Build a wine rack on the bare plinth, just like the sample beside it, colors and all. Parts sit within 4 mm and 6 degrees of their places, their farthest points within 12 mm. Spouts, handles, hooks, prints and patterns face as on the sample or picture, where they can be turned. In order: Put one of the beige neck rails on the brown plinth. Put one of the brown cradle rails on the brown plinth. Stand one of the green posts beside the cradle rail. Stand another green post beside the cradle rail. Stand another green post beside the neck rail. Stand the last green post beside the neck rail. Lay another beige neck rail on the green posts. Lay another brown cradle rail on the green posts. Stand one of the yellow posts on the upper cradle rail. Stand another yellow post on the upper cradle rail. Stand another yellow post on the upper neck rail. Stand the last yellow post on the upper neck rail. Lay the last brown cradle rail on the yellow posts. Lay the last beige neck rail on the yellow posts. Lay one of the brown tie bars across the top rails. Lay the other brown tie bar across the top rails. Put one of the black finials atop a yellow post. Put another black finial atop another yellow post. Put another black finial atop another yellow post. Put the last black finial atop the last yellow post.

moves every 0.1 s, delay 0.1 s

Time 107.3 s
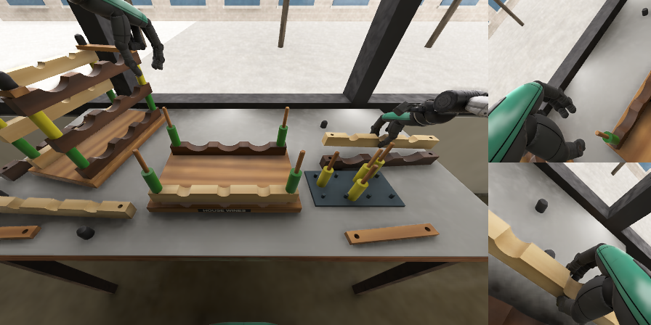C545 R619593369500600500498500600022t516528624i523565625m506565625r490541558l479540553e618527262 L448534362499600500456499410041t515481624i523426625m506425626r490459566l478461559e398522275 E500530

R462444484
R458447482r499502499l500501500e503480487
R456449481
R454451481499501500500
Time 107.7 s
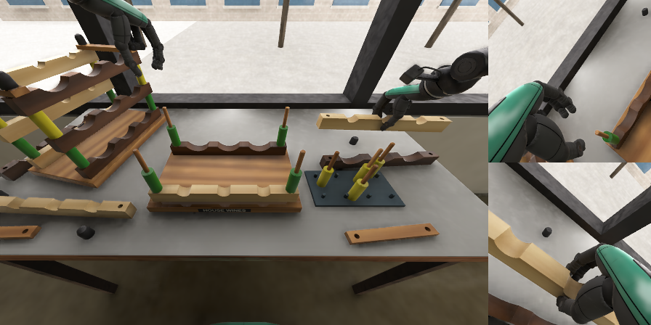C545 R605571363500600501498499600022t516528624i523565625m506565625r490542556l478541551e621520255 L448534362499600500456499410041t515481624i523426625m506425626r490459566l478461559e398522275 E500530

R452454480
R449457479e495483499
R446462478500500500500e492479501
R444466477
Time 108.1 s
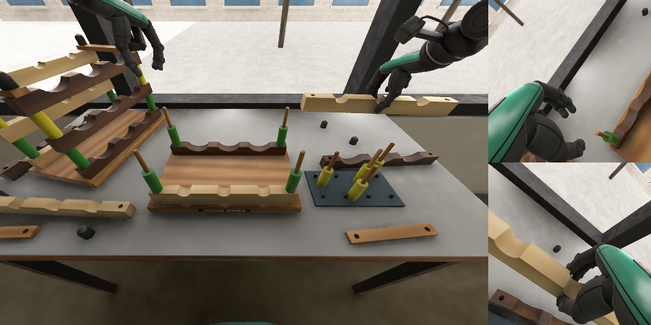C545 R586553356500600500499500600022t516528624i523565625m506565625r490543556l478542551e620513253 L448534362499600500456499410041t515481624i523426625m506425626r490459566l478461559e398522275 E500530

R441472476
R440477475
R438484474t501524492i499488497e483479510
R438488474e481482514
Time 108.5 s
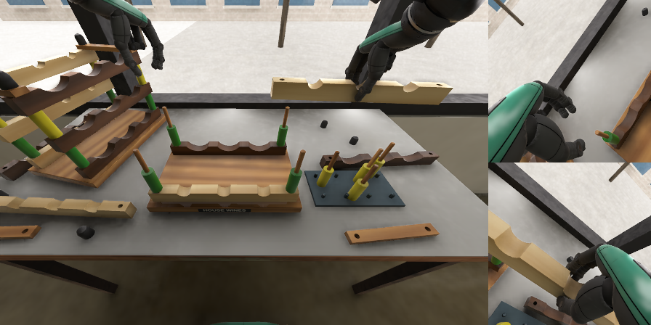C545 R563542346501600500500500600022t516528624i523565625m506565625r490543556l478542551e616505255 L448533362499600500456499410041t515481624i523426625m506425626r490459566l478461559e398522275 E500530

R437493474e479485517
R437496474e475483518
R437499474e469480518
R437498474e465478517
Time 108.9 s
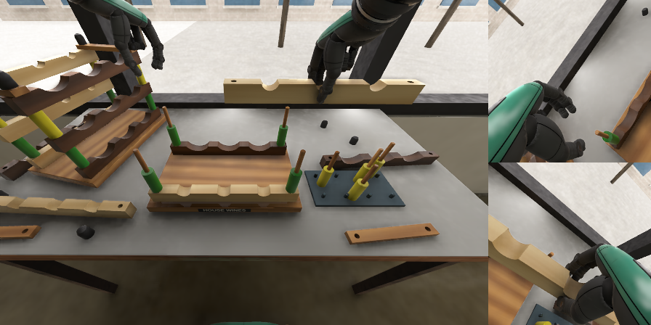C545 R537539336501600500500500600022t515528624i523565626m506565626r490543556l478542551e607498262 L448534362499600500456499410041t515481624i523426625m506425626r490459566l478461559e398522275 E500530

R436499473e460479517
R436500473500500501500e457480516
R438505473e454483515
R441510475e452486514
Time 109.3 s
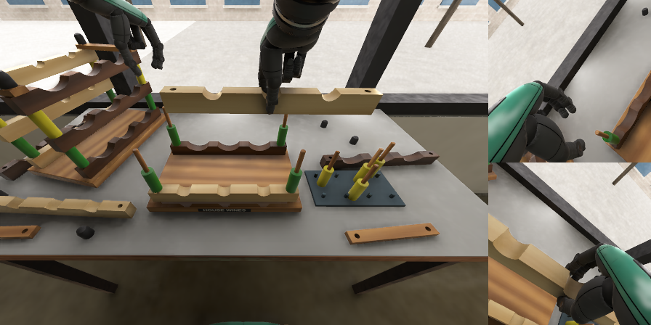C545 R512539325501600500500500600022t515528624i523565626m506565626r490543556l478542551e591489269 L448533362499600500456499410041t515481624i523426625m506425626r490459566l478461559e398522275 E500530

R452521480e458493513
R465528485e468500512
R482528492e482504509
R494520497
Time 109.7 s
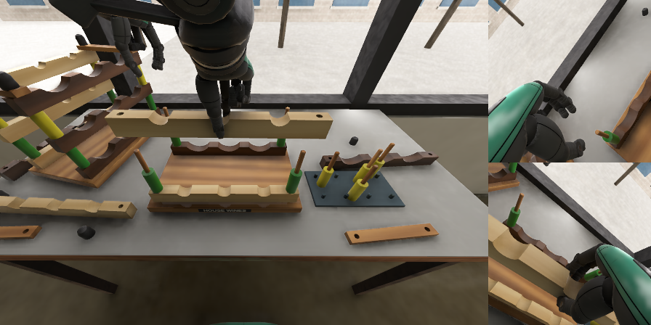C545 R492547317501600500500500600022t515528624i523565626m506565626r490543556l478542551e575486275 L448534362499600500456499410041t515481624i523426625m506425626r490459566l478461559e398522276 E500530

R500510500
hold
hold
hold
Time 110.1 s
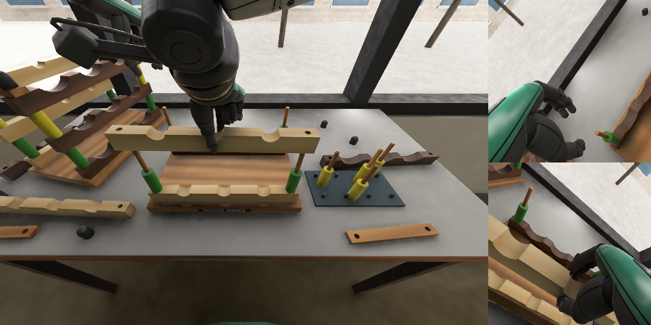C545 R490552316500600500500500600022t515528624i523565626m506565626r490543556l478542551e573487276 L448534362499600500456499410041t515481624i523426625m506425626r490459566l478461559e398522275 E500530

R502501501501501499500
R503504501502501498500
R502506501502501498500
R501506500
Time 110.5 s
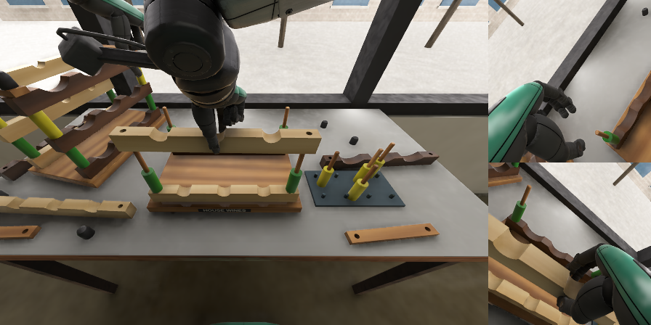C545 R491554317502600502501498600022t515528624i523565626m506565626r490543556l478542551e572487276 L448534362499600500456499410041t515481624i523426625m506425626r490459566l478461559e398522275 E500530

R500507500
R500507500
hold
R500501499
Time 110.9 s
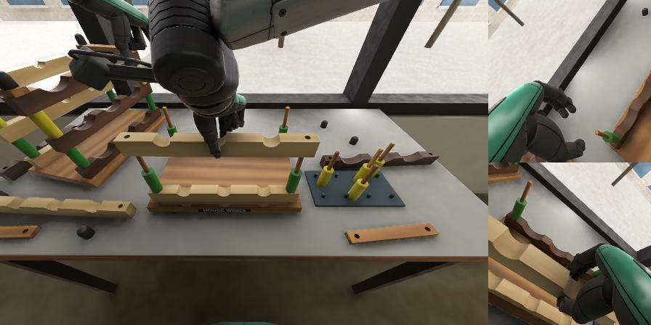C545 R491557317503600502501498600022t515528624i523565626m506565626r490543556l478542551e572488277 L448534362499600500456499410041t515481624i523426625m506425626r490459566l478461559e398522275 E500530

hold
hold
R500503499t502527490i498486495m500486493
R500508499t503532487i498483494m499483492
R500515499t504533487m499483492
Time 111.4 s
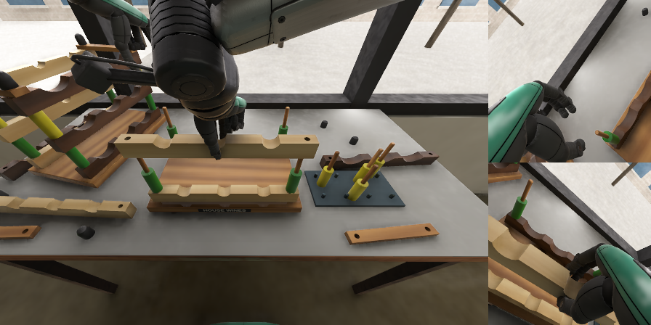C545 R491558317502600502501498600022t515528624i523565625m506565625r490543556l478542551e571488277 L448534362499600500456499410041t515481624i523426625m506425626r490459566l478461559e398522275 E500530

R500519499t504534486e495504504
R500517499e496503503
R500511500e497502502
R500504500
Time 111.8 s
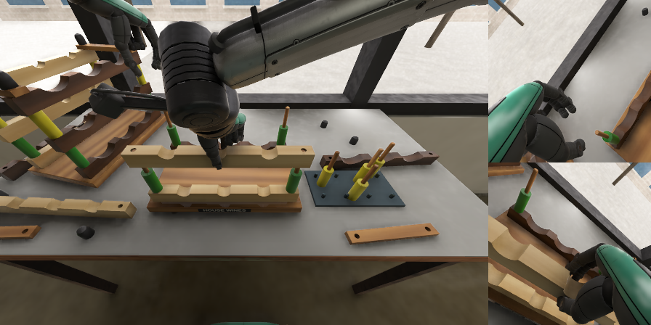C545 R491565317503600502501498600022t515528624i524565625m506565625r490543556l478542551e570490279 L448534362499600500456499410041t515481624i523426625m506425626r490459566l478461559e398522275 E500530

R500501499
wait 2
Rt503526491i498487496m500487495
Rt501509498i499496499m500495499
Rt500499500i500501500m500501500
Rt500499500i500501500
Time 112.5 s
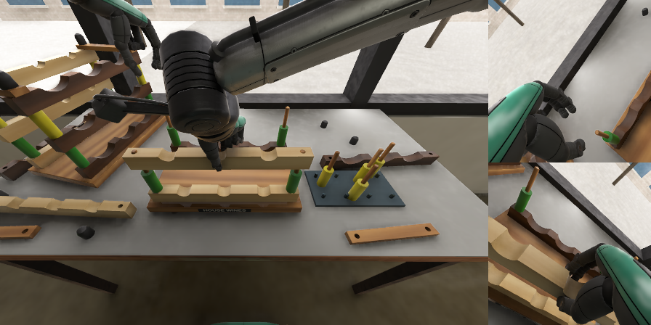C545 R491565317503600502501498600023t515528624i524565626m506565626r490543556l478542551e570490279 L448534362499600500456499410041t515481624i523426625m506425626r490459566l478461559e398522275 E500530

Rt500499500i500502500m500502500
R500500500t500498500i500502500m500502500
Rt500495500i500505500m500505500r500499501l500499501
Rt500493500i500506500m500507500r500499502l500500503
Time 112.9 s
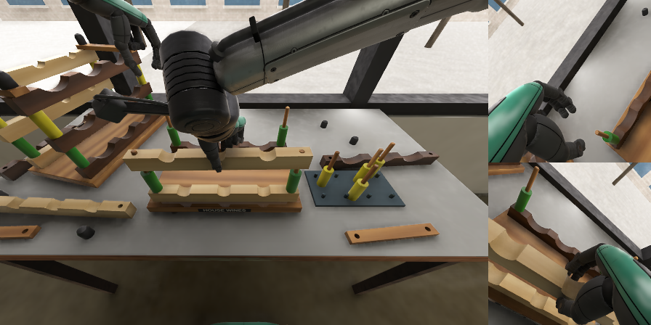C545 R491565317503600502501498600028t515525624i524568626m506568626r490543556l478542551e570490279 L448534362499600500456499410041t515481624i523426625m506425626r490459566l478461559e398522275 E500530

Rt500495500m500505500r500498506l500499504
Rr500499504l501498506
Rr500499507
Rl501500502
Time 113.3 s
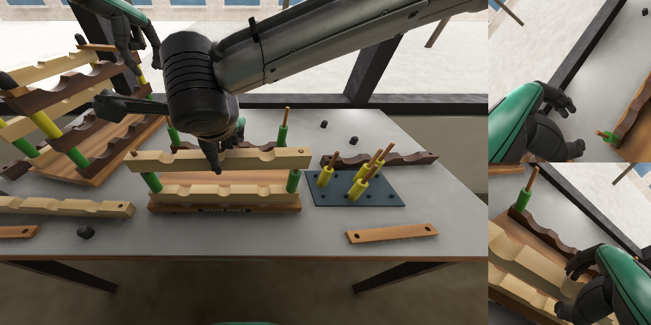C545 R491565317503600502501498600040t515519624i524574626m506574626r490541561l478540556e570490279 L448534362499600500456499410041t515481624i523426625m506425626r490459566l478461559e398522275 E500530

Rr500499503l501500502
Rr500500501
Rr500500501
Rl500499501
R501499500
R504496499
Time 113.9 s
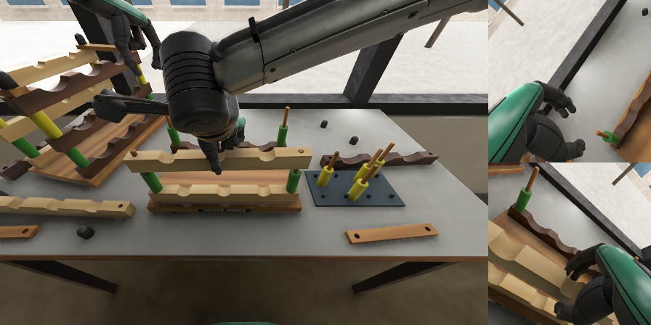C545 R490565317503600502501498600040t515519624i524574626m506574626r490540566l479539559e570490279 L448534362499600500456499410041t515481624i523426625m506425626r490459566l478461559e398522275 E500530

R509492499
R517484499
R525478500
R533477504499500500500
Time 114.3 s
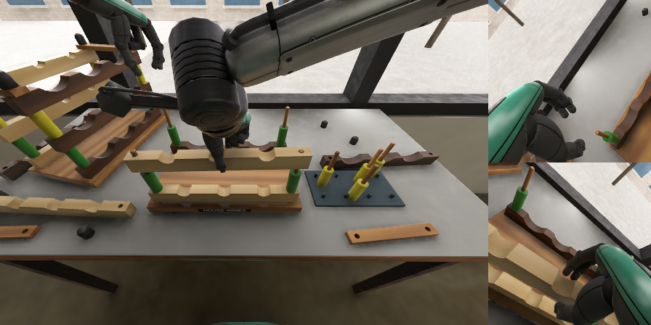C545 R495561316502600502501498600040t515519624i524574626m506574626r490540566l478539560e577489276 L448534362499600500456499410041t515481624i523426625m506425626r490459566l478461559e398522275 E500530

R537481509e537500484
R539488514498500500500
R537496517498500501500
R529506515
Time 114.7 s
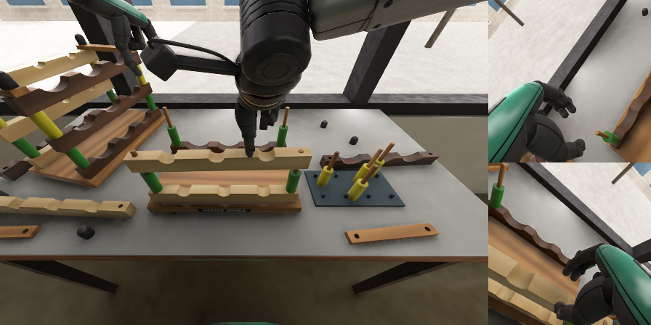C545 R510555320502600500501500600040t515519624i524574626m506574626r490540566l478539560e592491271 L448534362499600500456499410041t515481624i523426625m506425626r490459566l478461559e398522276 E500530

R518512510
R508516504
R503516501500499499500
R501514499e499501502
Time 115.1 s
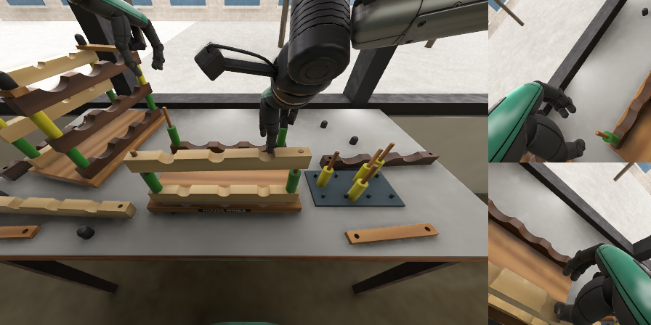C545 R516559324501600499501501600040t515519624i524574626m506574626r490540566l478539560e595494270 L448534362499600500456499410041t515481624i523426625m506425626r490459566l478461559e398522275 E500530

R503516499
R504517500500500499500
R504517501t498499501
R504517501
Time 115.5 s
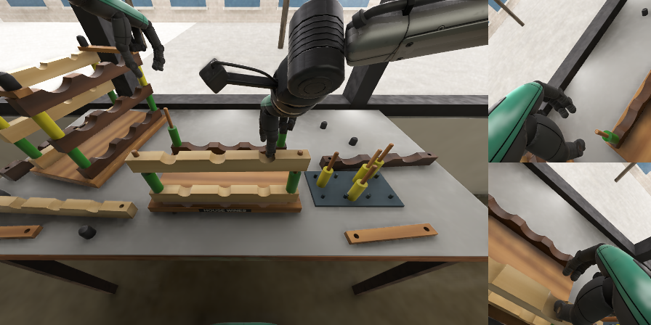C545 R517561324501600499500501600039t516520624i524574626m506574626r490540566l478539560e596495272 L448534362499600500456500410041t515481624i523426625m506425626r490459566l478461559e398522276 E500530

R503516501501500499500t497498501
hold
hold
R505516500
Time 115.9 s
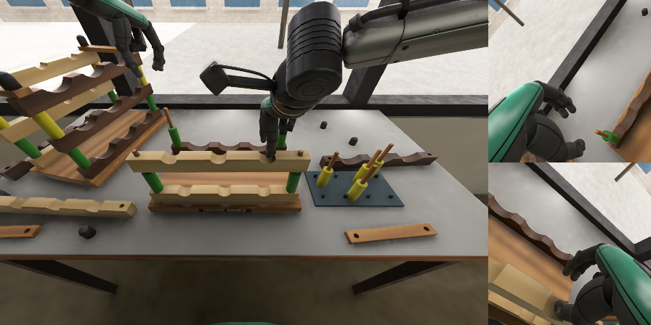C545 R517562325502600499500501600038t516521624i524574626m506574626r490540566l478539560e595495272 L448534362499600500456500410041t515481624i523426625m506425626r490459566l478461559e398522276 E500530

R506517500t497497502
R506519500501499499500
R506521500
Rt496496501
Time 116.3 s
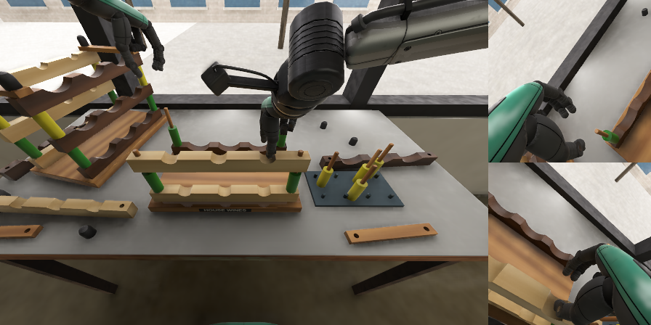C545 R517562325502600499500501600038t517522624i524574626m506574626r490540566l478539560e596496272 L448534362499600500456500410041t515481624i523426625m506425626r490459566l478461559e398522277 E500530

Rt495495501
Rt495494501
Rt494494501
Rt494493501
hold
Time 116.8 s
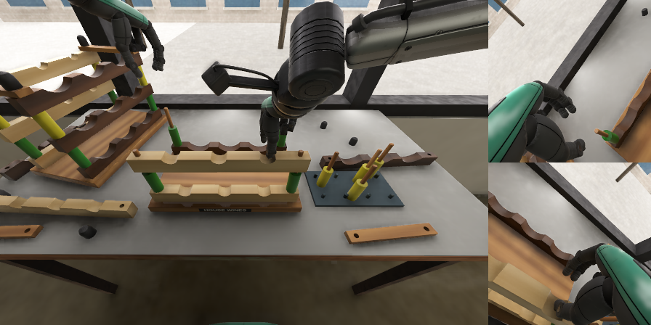C545 R517562324502600498500502600038t517521624i524574626m506574626r490540566l478539560e596496272 L448534362499600500456500410041t515481624i523426625m506425626r490459566l478461559e398522276 E500530

R507522500
Rt493493501
hold
Rt492492501
hold
Rt492491501
Rt491491501
hold
R506522500
Rt490491501
hold
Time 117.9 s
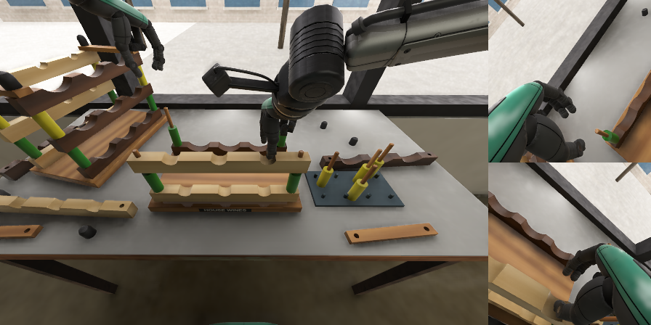C545 R517563324501600498500502600039t516521624i524574626m506574626r490540566l478539560e596496272 L448534362499600500456500410041t515481624i523426625m506425626r490459566l478461559e398522276 E500530

hold
R507522500t490490500
hold
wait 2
R508523500t490491500
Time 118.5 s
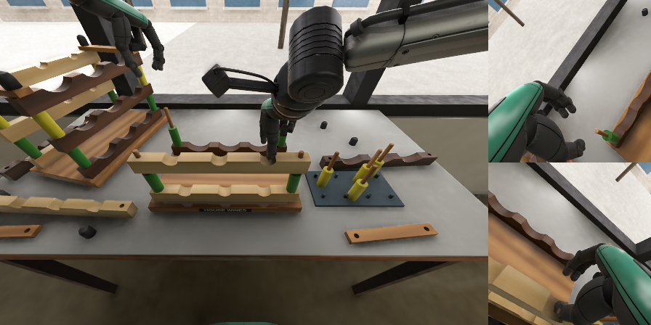C545 R517563324501600498500502600040t516520624i524574626m506574626r490540566l478539560e596496272 L448534362499600500456500410041t515481624i523426625m506425626r490459566l478461559e398522276 E500530

hold
R508524500
hold
Rt490493501
hold
Rt489494501
R507522500
R507522501
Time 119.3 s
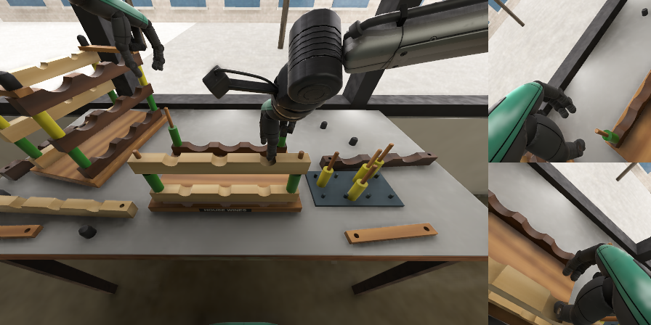C545 R517563324501600498500502600039t516520624i524574626m506574626r490540566l478539560e596496272 L448534362499600500456500410041t515481624i523426625m506425626r490459566l478461559e398522276 E500530

hold
hold
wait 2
R508522501
Rt489494500
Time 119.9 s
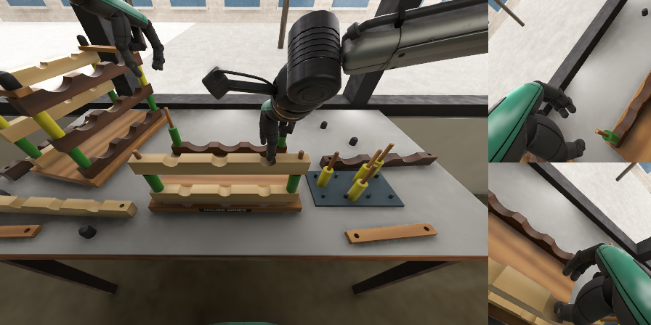C545 R517564325501600498500502600040t515519625i524574626m506574626r490540566l478539560e596496272 L448534362499600500456500410041t515481624i523426625m506425626r490459566l478461559e398522276 E500530

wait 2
Rt489495499
hold
R508522500
R508522500
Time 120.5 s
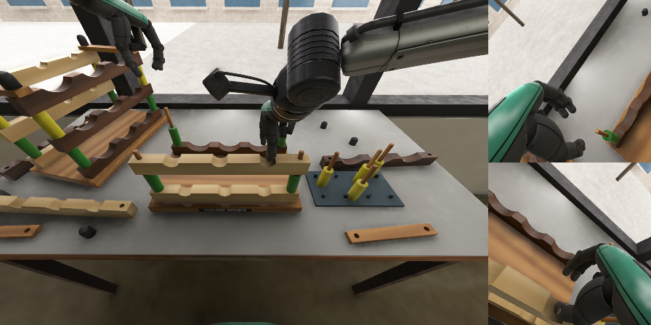C545 R517564325501600498500502600040t515519624i524574626m506574626r490540566l478539560e596496273 L448534362499600500456500410041t515481624i523426625m506425626r490459566l478461559e398522276 E500530

Rt489496500
hold
Rt489496501
Rt489497501
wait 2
R508523501
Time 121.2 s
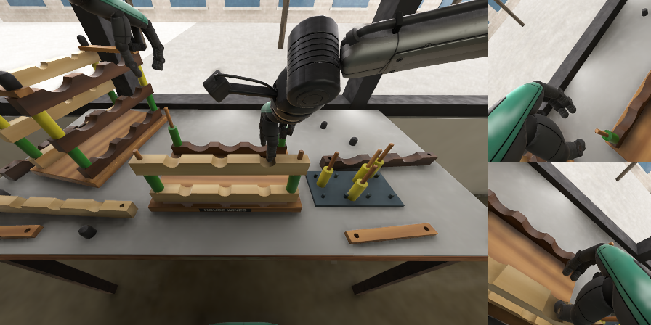C545 R517565325501600498500502600039t515520624i524574626m506574626r490540566l478539560e596497273 L448534362499600500456500410041t515481624i523426625m506425626r490459566l478461559e398522276 E500530

R508524501
R508524501501499498500
hold
hold
hold
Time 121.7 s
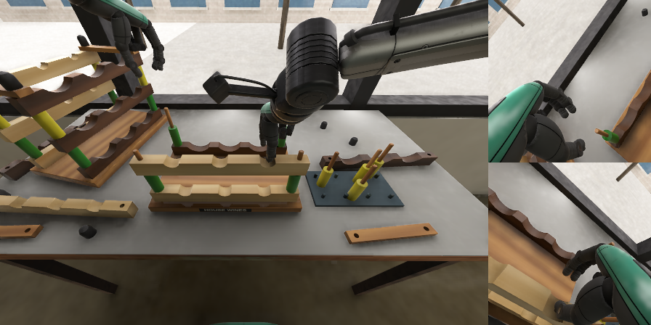C545 R517565325502600498500502600039t515520624i524574626m506574626r490540566l478539560e596497273 L448534362499600500456500410041t515481624i523426625m506425626r490459566l478461559e398522276 E500530

hold
hold
R508523501t489497500
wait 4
R504511500501500499500t489494500i500502500m500502500 L502497503
R501500499500500500500e498496498 L502490502
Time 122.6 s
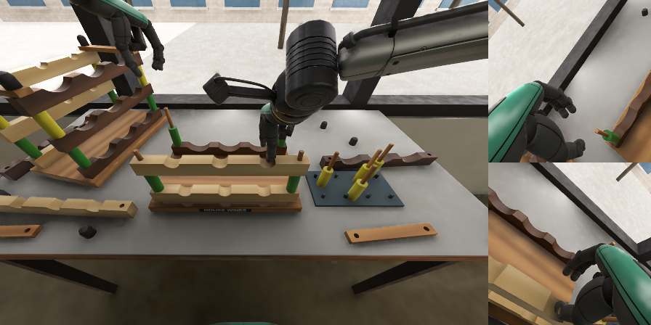C545 R517565325502600498500502600039t515520624i524574626m506574626r490540566l478539560e596497273 L448533362499600500456500410041t515481624i523426625m506425626r490459566l478461559e398522277 E500530

R500493500t489493500 L501478501
R502486501t490494500 L501467499
R509479505t494496499 L500461497
R518477514t499499500 L500464498
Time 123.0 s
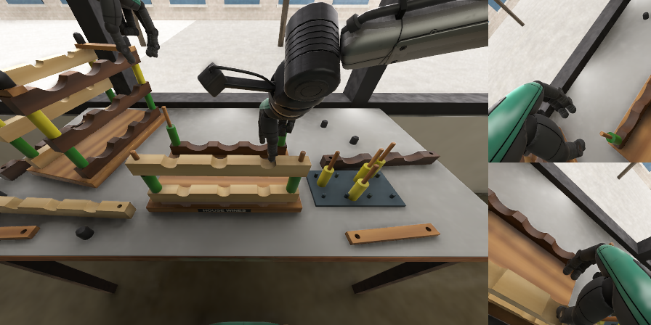C546 R517562323502600497500503600046t508515625i524576626m506576626r490540566l478539560e595495271 L447525361499600500456499410041t515481624i523426625m506425626r490459566l478461559e400518276 E500530

R530487527t508503500 L499474499
R542500538500499500500t509504500e521514492 L499484500
R548509542e522518493 L499493500
R549511542e519519495
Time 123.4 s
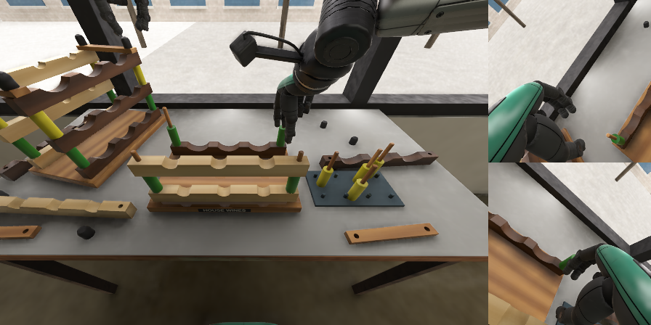C545 R528557333502600498499502600045t512516624i524576626m506576626r490540566l478539560e602498268 L447513361499600500456499410041t515481624i523426625m506425626r490459566l478461559e404513278 E500530

R549513540e517519496 L500500500
R551514539501499500500t501500500e514518497
R553514535e514517495
R555515531501499500500e513517495
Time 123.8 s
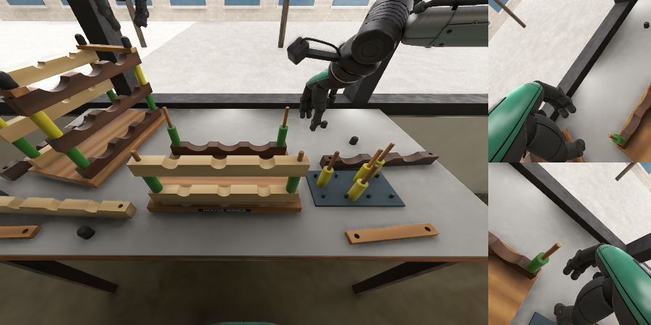C545 R548561350501600498498502600044t515517624i524576626m506576626r490540566l478539560e608505266 L447513361499600500456499410041t515481624i523426625m506425626r490459566l478461559e405512278 E500530

R558515524e515517491
R560515518501499500500e516518489
R562516509e518519485
R562515501500499500500e518516481
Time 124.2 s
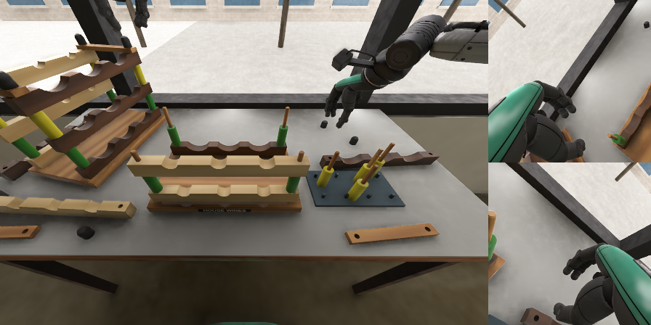C545 R571567360501600499496501600044t515517624i524576626m506576626r490540566l478539560e614512263 L447513361499600500456499410041t515481624i523426625m506425626r490459566l478461559e405512278 E500530

R562516493
R561517488500499500500
R559521486
R554526486501499500500
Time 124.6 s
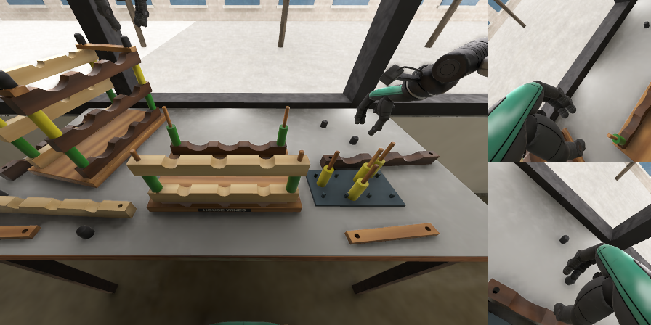C545 R596574359501600499495501600044t515517624i524576626m506576626r490540566l478539560e622519254 L447513361499600500456499410041t515481624i523426625m506425626r490459566l478461559e405512278 E500530

R542533489
R528535493
R514529497500500500500
R505519499
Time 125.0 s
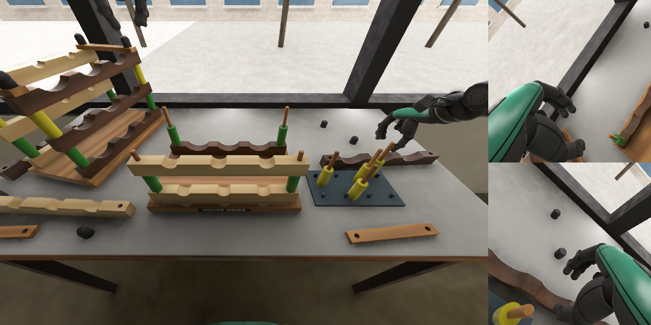C545 R615587354500600500494500600044t515517624i524576626m506576626r490540566l478539560e626527247 L447513361499600500456499410041t515481624i523426625m506425626r490459566l478461559e405512278 E500530

R500509500
hold
hold
hold
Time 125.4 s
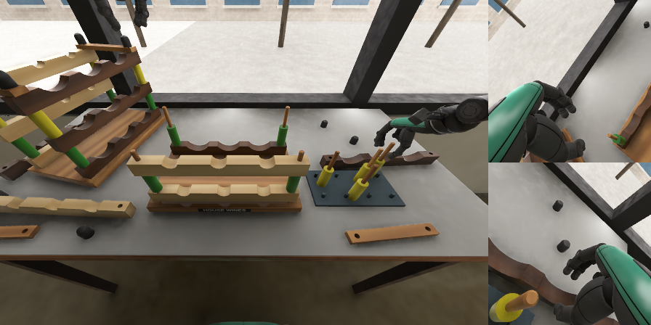C545 R615591354500600500494500600044t515517624i524576626m506576626r490540566l478539560e626528247 L447513361499600500456499410041t515481624i523426625m506425626r490459566l478461559e405512278 E500530

R500506500t500501500i500499499m500499499
R500513499t500506499i500496499m500496499r500500499l500500499
R501520499t500502500i500497500m500497500r501500500
R501523499t500504500m500498500r500500499
R500522500t501511499i499495500m500495499r500500498l501501498
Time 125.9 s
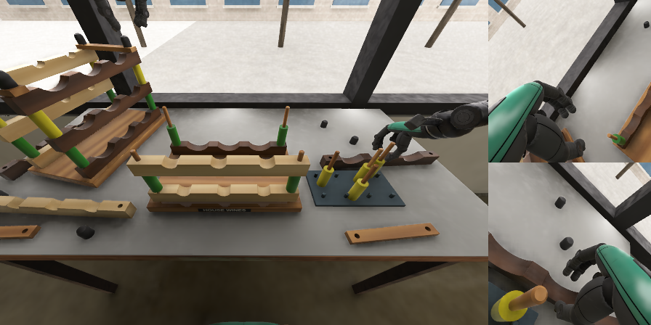C545 R615596354500600500494500600037t515521624i524573625m506573625r490540566l478539559e626529248 L447513361499600500456499410041t515481624i523426625m506425626r490459566l478461559e405512278 E500530

R500517500t500500501i500501500m500500501r500500501l501500501
R500509500t500497500i500501500m500501500r500500501
R500503499l500500501
Rm500501500
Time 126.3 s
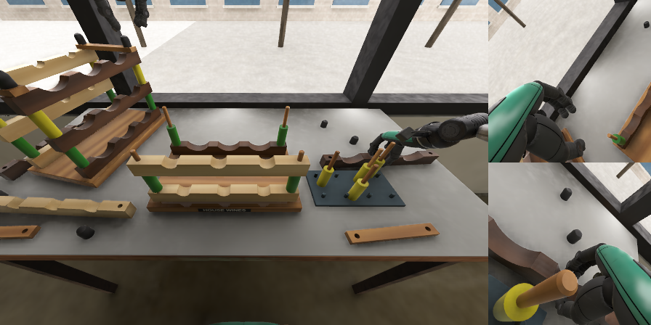C545 R615603354500600500494500600034t515523624i524572625m506572626r490540566l479539560e625530249 L447513361499600500456499410041t515481624i523426625m506425626r490459566l478461559e405512278 E500530

Rt500499500
Rt500502500i500497500m500498500
Rt500504500i500495500m500495500
Rm500495500
Rt500504500i500495500m500495500
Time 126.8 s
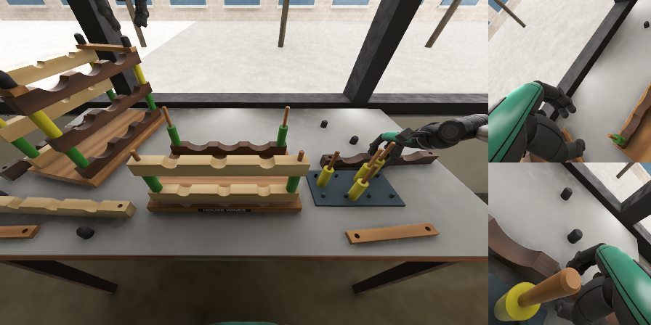C545 R615603353500600500494500600032t515523624i524570625m506571625r490540566l479539559e625530249 L447513361499600500456499410041t515481624i523426625m506425626r490459566l478461559e405512278 E500530

Ri500495500m500495500
Rt500503500i500495500m500495500
Rt500499500i500499500m500499500
Rt500509498i499496499m500497498r500500499l500500499
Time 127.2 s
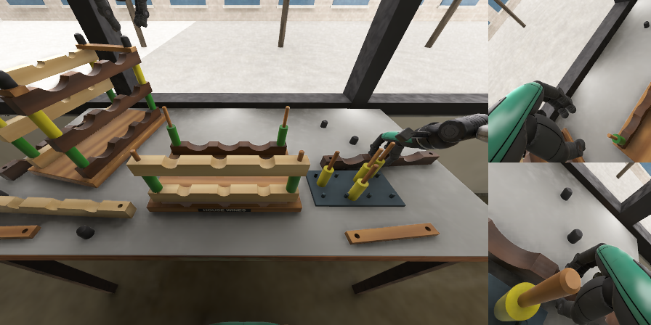C545 R615603354500600500494500600025t515525624i524565626m506565626r490540566l479539559e625530249 L447513361499600500456499410041t515481624i523426625m506425626r490459566l478461559e405512278 E500530

Rt501519495i499492497m500493496r500500497l500500497
Rt502525492i499489496m499490495l501500497
Rt502523493m499490496r500500497
Ri498488496m499489496r500500497l501501498
Rt502523493l500500498
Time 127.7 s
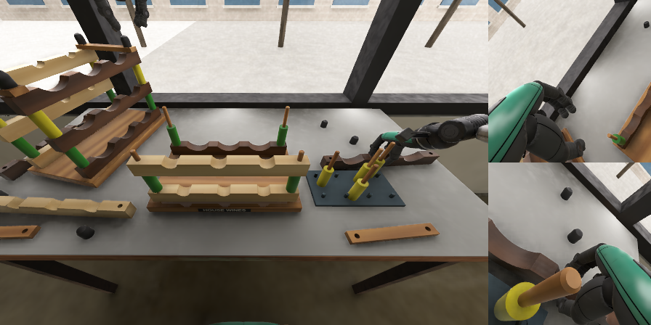C545 R615603353500600500494500600022t515527624i524564625m506565625r490540562l479539556e625530249 L447513361499600500456499410041t515481624i523426625m506425626r490459566l478461559e405512278 E500530

Rr500500497l500500498
R500499500l500500498
R498493502r500501497l500501498
R494486504
R485473510
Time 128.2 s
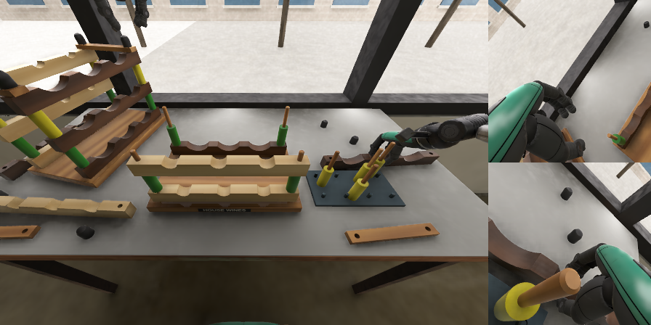C545 R615602354500600500494500600022t515527624i523564625m506564625r490540559l479540553e625530249 L447513361499600500456499410041t515481624i523426625m506425626r490459566l478461559e405512278 E500530

R476463515r499501498l500501498
R466454522500500500500e488480521
R461452525
R459449528500501500500r500502499l500501500
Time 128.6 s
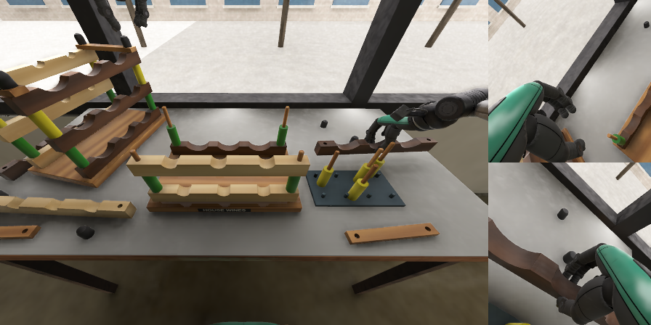C545 R604587361500600500494500600022t515527624i523564625m506564625r490542556l478541551e621524257 L447513361499600500456499410041t515481624i523426625m506425626r490459566l478461559e404512278 E500530

R458452527
R455452526
R452455523e471479527
R448458519501501500500e469477525 Le499497498
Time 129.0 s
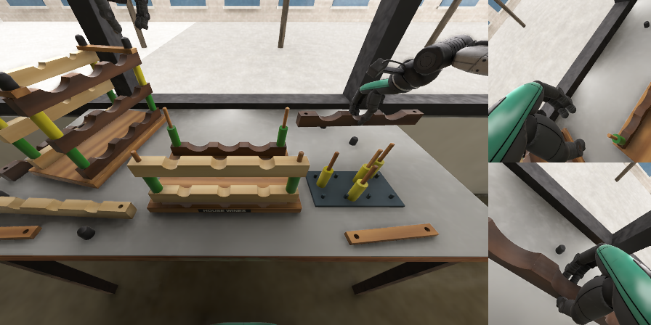C545 R589570371500600499495501600022t515527624i523564625m506564625r490543556l478542551e614518266 L447513361499600500456499410041t515481624i523426625m506425626r490459566l478461559e405512278 E500530

R444462514e469480522
R439466508501501500500e468480520
R437473502500501500500e468482517
R435479497e470483513
